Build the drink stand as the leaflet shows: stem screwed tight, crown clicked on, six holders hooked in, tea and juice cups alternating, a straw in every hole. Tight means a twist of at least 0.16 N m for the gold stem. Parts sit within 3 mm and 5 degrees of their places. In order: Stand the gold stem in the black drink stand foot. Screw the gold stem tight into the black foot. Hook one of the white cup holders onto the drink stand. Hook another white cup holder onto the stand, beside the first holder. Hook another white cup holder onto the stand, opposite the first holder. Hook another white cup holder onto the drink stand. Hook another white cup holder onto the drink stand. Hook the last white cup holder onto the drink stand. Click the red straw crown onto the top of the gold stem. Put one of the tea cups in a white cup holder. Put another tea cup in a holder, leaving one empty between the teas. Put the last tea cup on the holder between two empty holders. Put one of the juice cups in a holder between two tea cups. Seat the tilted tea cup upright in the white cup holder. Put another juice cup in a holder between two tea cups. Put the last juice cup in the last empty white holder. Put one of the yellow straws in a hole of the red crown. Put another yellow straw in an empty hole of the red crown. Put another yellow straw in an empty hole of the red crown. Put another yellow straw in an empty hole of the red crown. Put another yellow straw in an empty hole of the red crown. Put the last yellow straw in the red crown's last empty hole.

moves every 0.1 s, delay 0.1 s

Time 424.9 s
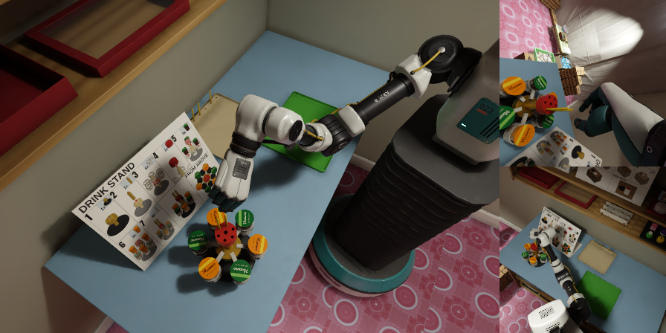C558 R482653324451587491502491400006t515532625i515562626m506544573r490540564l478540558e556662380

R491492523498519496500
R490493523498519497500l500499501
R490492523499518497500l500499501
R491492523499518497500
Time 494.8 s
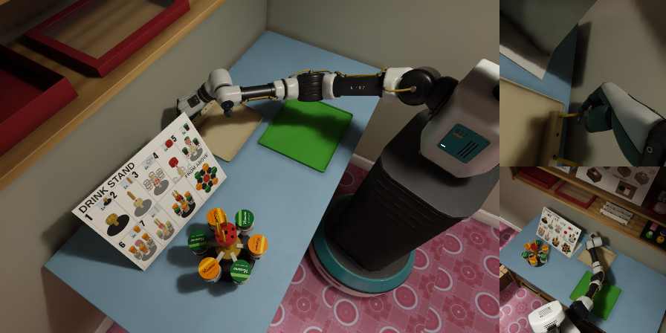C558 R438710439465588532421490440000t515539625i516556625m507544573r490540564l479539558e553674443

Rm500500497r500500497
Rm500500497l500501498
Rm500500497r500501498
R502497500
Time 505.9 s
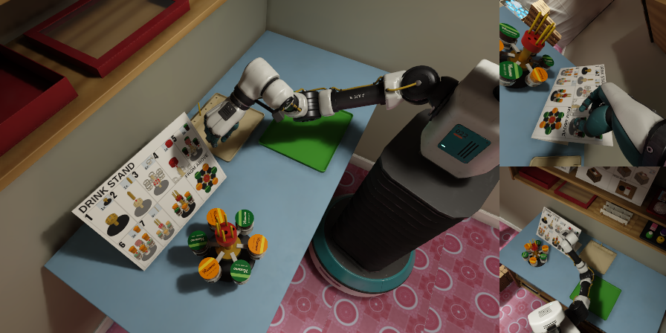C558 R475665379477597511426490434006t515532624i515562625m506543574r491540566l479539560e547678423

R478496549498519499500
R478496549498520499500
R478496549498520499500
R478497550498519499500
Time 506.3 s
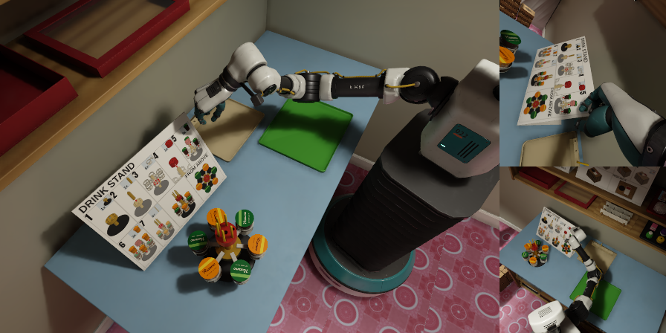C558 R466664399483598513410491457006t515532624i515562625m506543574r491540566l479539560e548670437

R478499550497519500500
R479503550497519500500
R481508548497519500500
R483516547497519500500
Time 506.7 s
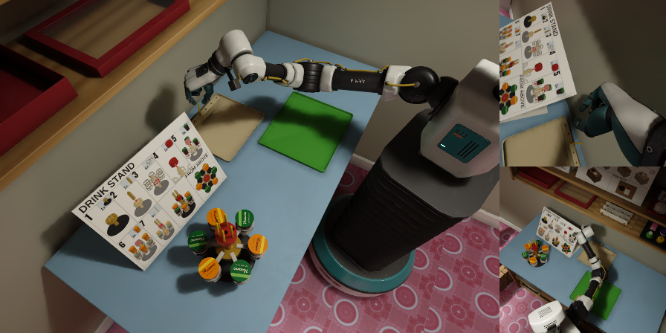C558 R457665419488599512402491482006t515532624i515562625m506543574r491540566l479539560e549664444

R484523546497519501500
R486529544497518501500
R488534541496517501500
R491539538496516501500
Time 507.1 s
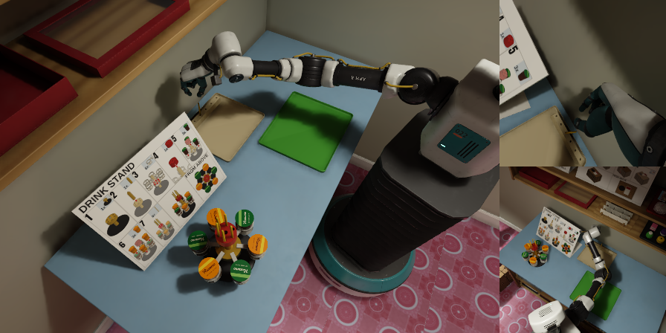C558 R450676437491599510401490508006t515531624i515562625m506543574r491540566l479539560e551662449

R493543534496515501500
R495542531496513501500
R496540528497512502500
R497532523498510502500
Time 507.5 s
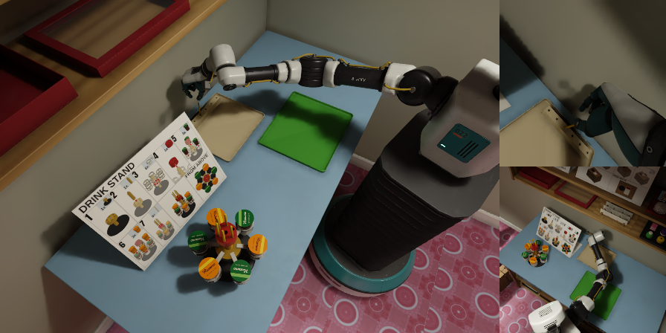C558 R447693450492600506404491528006t515531624i515562625m506543574r491540566l479539560e553664451

R499526518498508501500
R500516512498506501500
R501509507
R502502503
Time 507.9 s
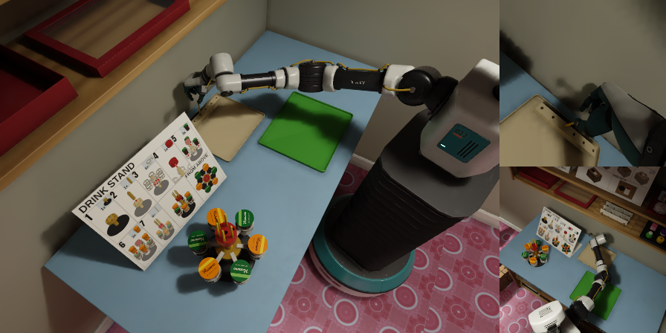C558 R445703457491600504408490538006t515531624i515562625m506543574r491540566l479539560e554668449

R502500501
hold
hold
hold
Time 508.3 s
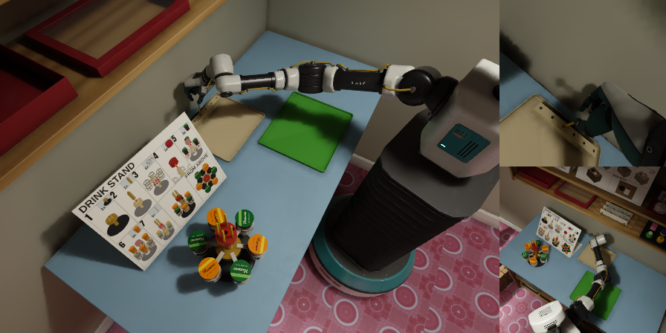C558 R445704457491600504408490538006t515531624i515562625m506543574r491540566l479539560e553669448

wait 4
R503497500500501500500
hold
R503497499
hold
hold
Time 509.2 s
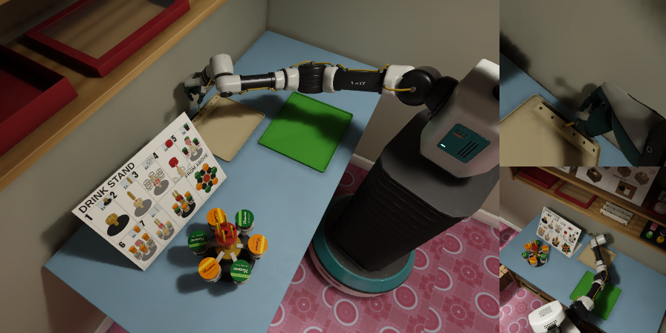C558 R445704457491600504408490539006t515531624i515562625m506543574r491540566l479539560e553669448

R503498500
R505501500
R509506500
R510510500500499501500
R508510500
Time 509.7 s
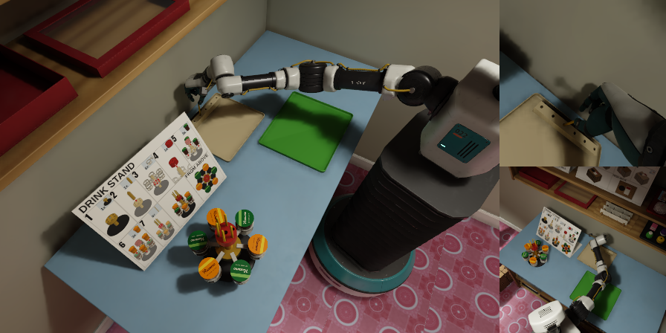C558 R446705457491600504408490539006t515531624i515562625m506543574r491540566l479539560e555669451

R506509499
R504507499
R502504499
hold
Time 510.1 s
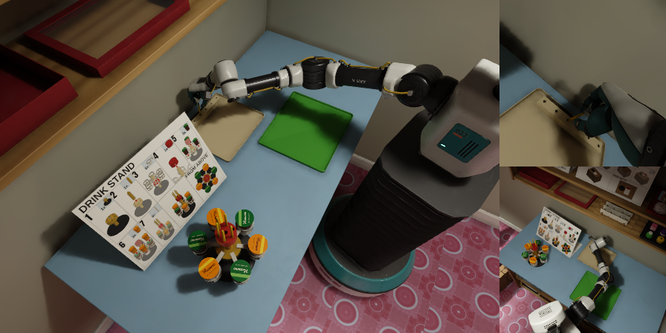C558 R448710457490599504408490538006t515531624i515562625m506543574r491540566l479539560e557668454

hold
hold
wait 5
R502497504
R501497507
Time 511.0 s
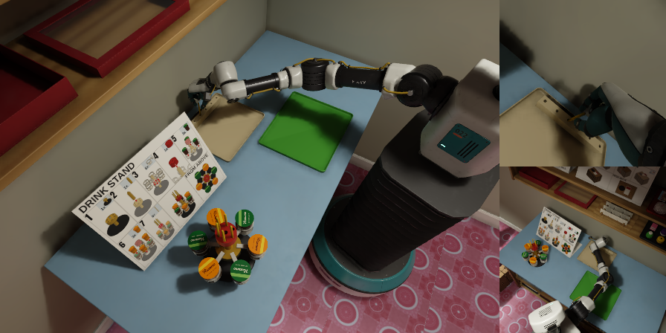C558 R448711457490599504408490538006t515531624i515562625m506543574r491540566l479539560e557669453

R501497506
R502498502
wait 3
Rt500505500i501495500
hold
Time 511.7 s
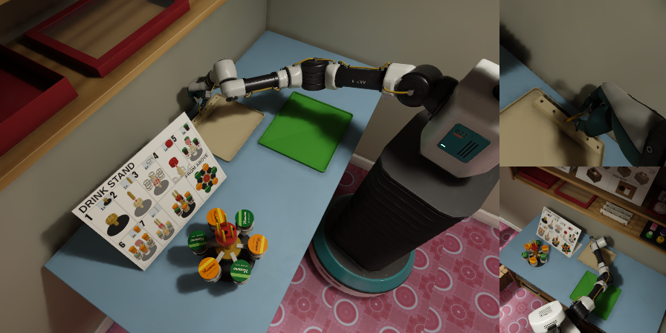C558 R447710459490599504408490538006t515531624i515562625m506543574r491540566l479539560e557669453

Rt500505500i500495500
Rt500504500i500495500
Rt500504500i500495500
Rt500504500i501495500
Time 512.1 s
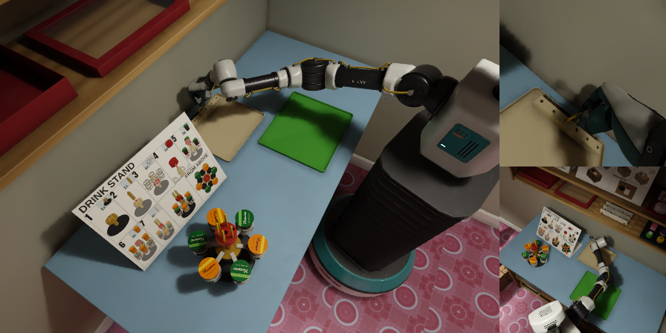C558 R447710459490599504408490538000t515537624i516556626m506543574r491540566l479539560e557669453

Rt500503499i501496499l500500499
Rt500505498i501494497m500500497r499500498l500500497
Rr500500497
Rt501509498i501492498m500500497r500500497l501500497
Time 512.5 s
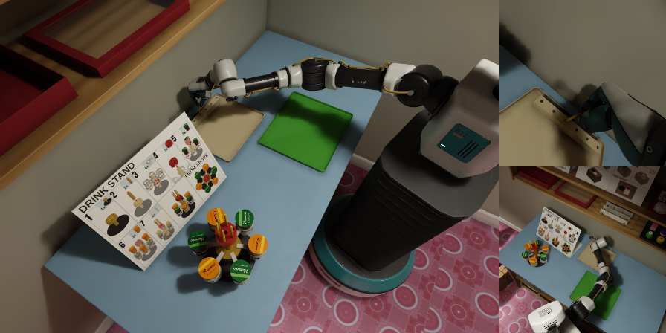C558 R447710459490599504408490538000t515538625i516554626m506544574r490540565l479539559e557669453

Rm500500497r500500497
Rm500500497l500501498
hold
Rm500500497r500501498l500501498
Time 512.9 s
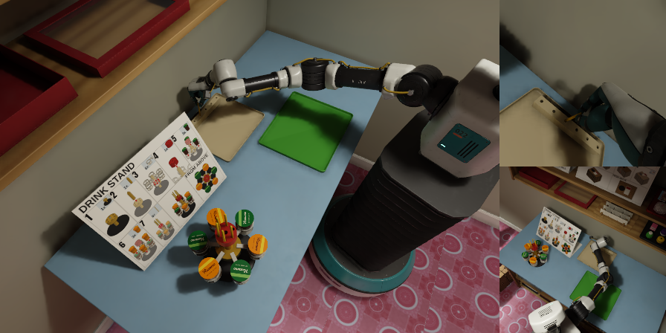C558 R447710459490599504408490538000t515539625i516555626m506544569r490540561l479540555e557669453

R502493500
R503487500
R503478501
R504473501
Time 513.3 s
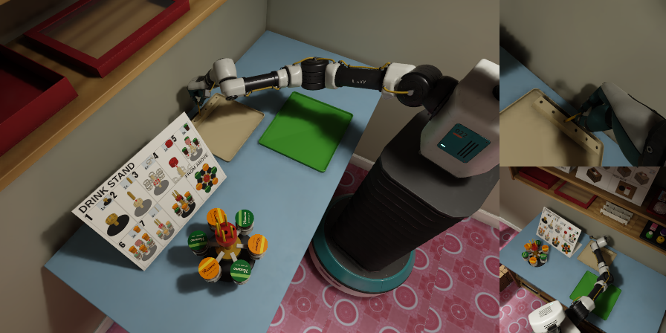C558 R447709459490599504408490538000t515539625i516555626m506544566r490541559l479541554e556668454

R503469499
R504468495
R507467483501498499500
R510466470502496499500
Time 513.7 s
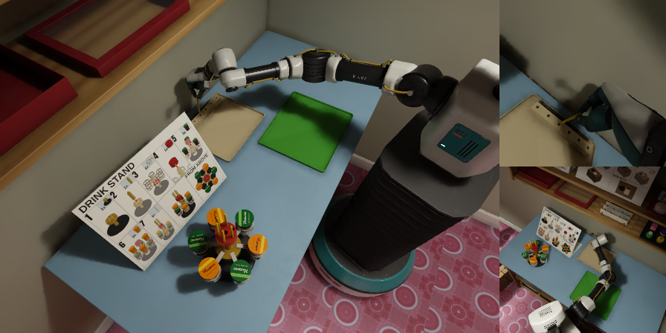C558 R447698459490599504408490538000t515539625i516555626m506544566r490541559l479541554e556661457

R513465460502495499500
R514464457502495499500
R515465455501495499500
R516468454501494499500
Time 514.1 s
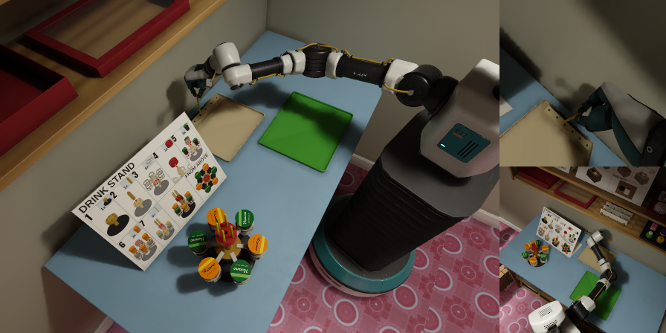C558 R451685445491599506406490532000t515539625i516555626m506544566r490541559l479541554e555658457

R519471454502494499500
R522474454501493499500
R526478454501493500500
R529481454500492500500
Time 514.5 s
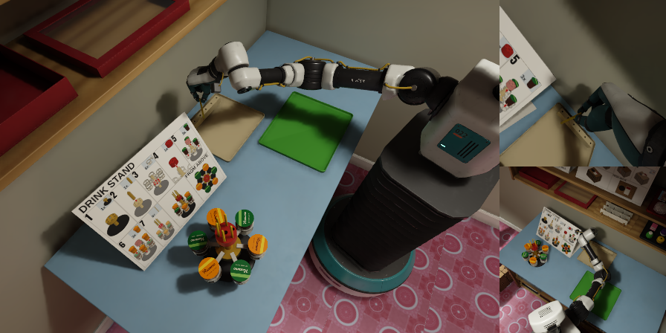C558 R458673426492599507403490524000t515539625i516555626m506544566r490541559l479541554e551665447

R530485453500491499500
R529489452500490499500
R523494448499488499500
R516499446499487500500
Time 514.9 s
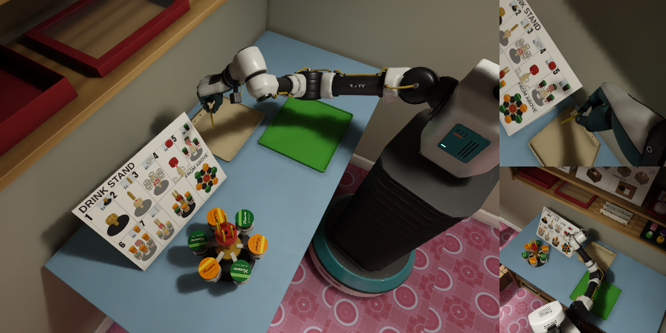C558 R469668408491599507401490512000t515539625i516555626m506544566r490541559l479541554e549671439

R507502444499486500500
R501506445499485500500
R494508446498485499500
R490510447498485499500
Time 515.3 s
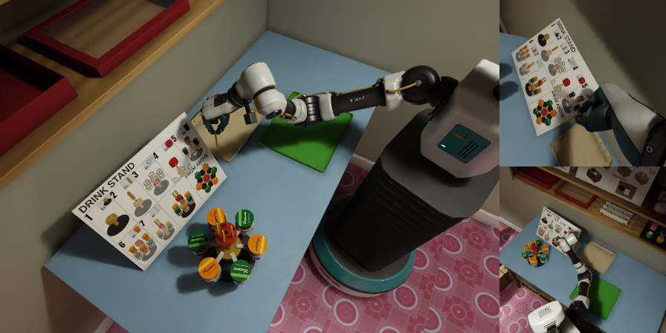C558 R472669386490599504401490494000t515539625i516555626m506544566r490541559l479541554e548681417

R488511447498485500500
R487512448499485501500
R487511451499485501500
R488510456498487500500
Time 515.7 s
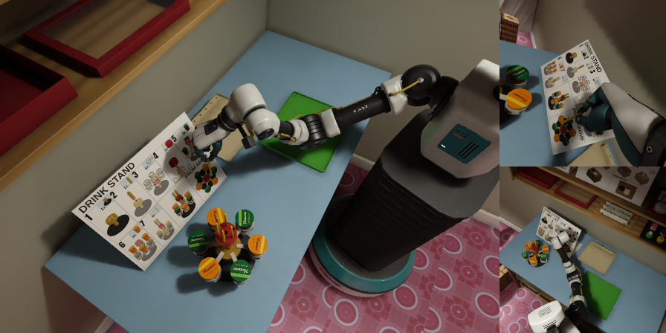C558 R467674365490600499404491473000t515539625i516555626m506544566r490541559l479541554e548681397

R490508463498489500500
R493506472499492500500
R497502484499495501500
hold
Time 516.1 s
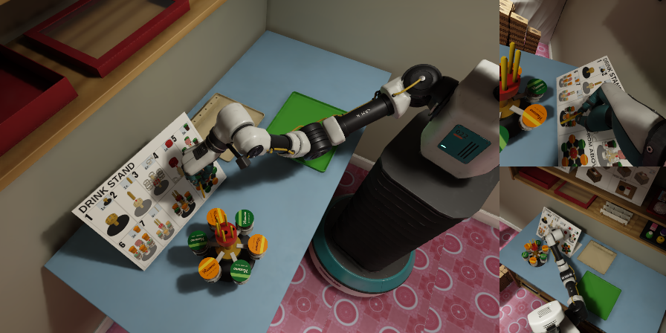C558 R463678349492600497410491458000t515539625i516555626m506544566r490541559l479541554e548678386

hold
hold
hold
hold
